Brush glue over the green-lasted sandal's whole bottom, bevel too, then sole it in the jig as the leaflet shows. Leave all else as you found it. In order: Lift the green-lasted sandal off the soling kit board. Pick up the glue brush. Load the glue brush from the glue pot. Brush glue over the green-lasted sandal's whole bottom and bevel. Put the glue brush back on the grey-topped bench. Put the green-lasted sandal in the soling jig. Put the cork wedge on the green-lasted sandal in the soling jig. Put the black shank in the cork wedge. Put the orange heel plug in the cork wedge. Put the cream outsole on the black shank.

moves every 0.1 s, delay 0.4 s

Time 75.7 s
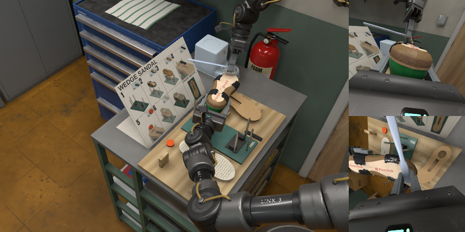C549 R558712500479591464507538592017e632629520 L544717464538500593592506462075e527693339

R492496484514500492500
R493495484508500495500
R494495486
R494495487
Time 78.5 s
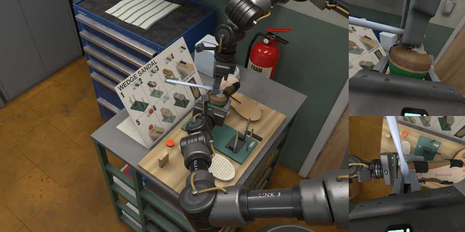C549 R537698455487599491514511598017e599615488 L543715464538520590592506460075e520683339

R513500502501500500500e504492502
R516501499e506489503
R514501496e506491504
R510501496
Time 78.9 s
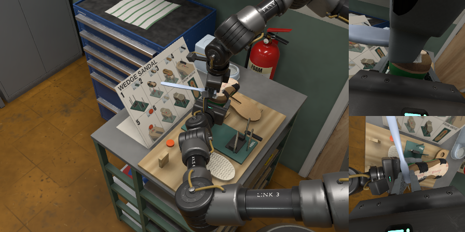C549 R533696450494598520518481597017e589607464 L543714463538525589591506460074e519679340

R503501499
R496501503
R490500504
R485500504
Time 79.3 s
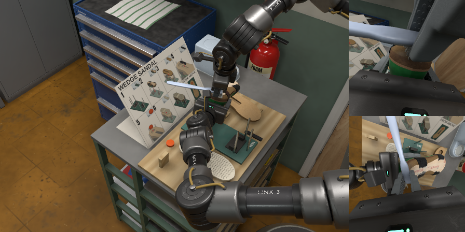C549 R539696450494598521518481596017e591603466 L543714463538525589591506460074e519680340

R487500503
R490499501500500501500 L501497498
R496495501498500501500
R500492501495499502500 L501499500502500499500
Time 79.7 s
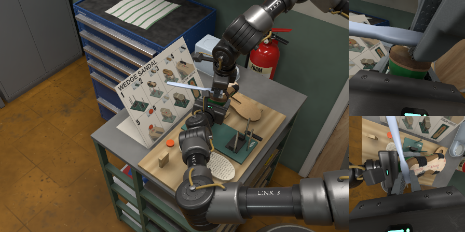C549 R537696451495598520518481596017e590604463 L543714464538526589591505460074e519679340

R504493505486498504500 L501501500503500498500
R506496510477497506500 L501502501505500498500
R508501515472496507500 L501502502506499498500
R509505518472495506500 L503503502507499497500
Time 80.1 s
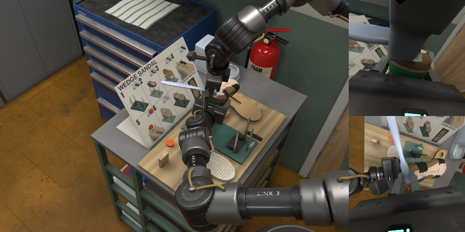C549 R533695451494598519518483597017e590604465 L543714463538525589591506460074e519680339

R509509519481496502500 L502503501510500496500
R509510520492497499500 L501504500512500495500
R510508521501498497500 L501503499511499495500
R511505524506499497500 L501502499509499497500
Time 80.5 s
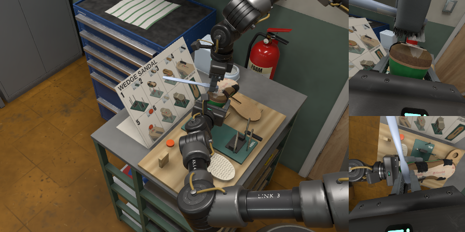C549 R536694456486598486513516598017e603610491 L543715464538518591592506461074e521685339

R513502531
R516500537 L502500501502500499500
R519500538
R520500535
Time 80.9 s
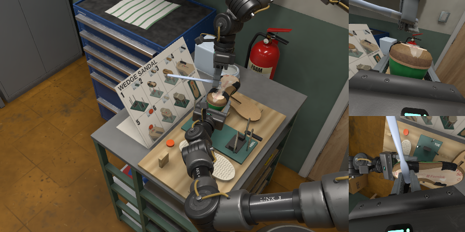C549 R539698465489596476510525596017e607613497 L543717464538502593592506462074e526693339

R517500527501500500500
R512499517
R507499508
hold
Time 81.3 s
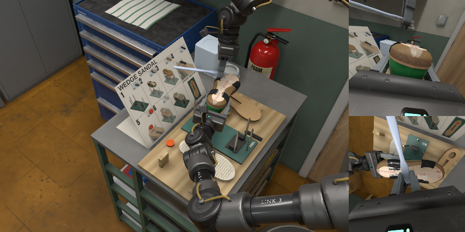C549 R546699480489597479510523597017e615612505 L544717465538500593592506462074e527694339

L500498500
R500500500
hold
hold
